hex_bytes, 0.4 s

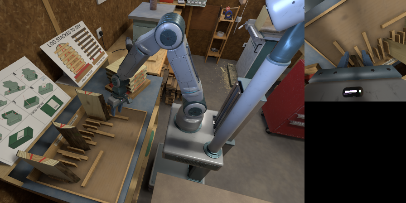R -200 691 552, -21 96 -16, -58 -26 -77, 40. Base. Camera 844, 1 73 68, 100 -2 0

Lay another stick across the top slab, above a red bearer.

7F3B2FB229DB8E052DA2F800800800
